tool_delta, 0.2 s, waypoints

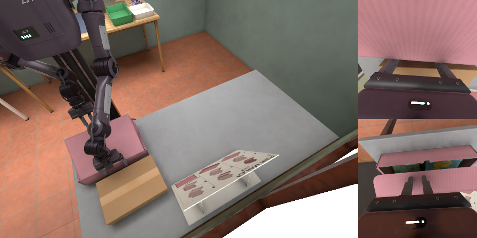R -508 733 470, 24 85 -46, 89 -1 45, 24. L -363 820 266, 5 99 -10, 89 0 46, 100. Base. Camera 885, -4 83 56, 100 4 0

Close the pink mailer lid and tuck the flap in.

R504499519500496500501 L501500500500499500500 B500501500
